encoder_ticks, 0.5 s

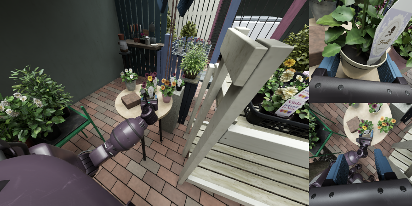R joints 129 30 -55 85 -90 82 -142, 629 183 1250, 26 49 -83, 77 -63 -13, 53. L joints 31 22 -10 109 133 61 70, 705 317 817, 85 51 -15, 52 -85 10, 74. Torso joints 135. Camera 272 41 1240, 65 36 -67, 48 -88 0
3520,2392,1425,3012,1026,2985,437,53,2399,2300,1938,3285,3561,2742,2840,74,135

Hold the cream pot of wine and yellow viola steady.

3518,2392,1425,3012,1025,2984,436,53,2449,2318,1937,3437,3661,2865,2688,69,135
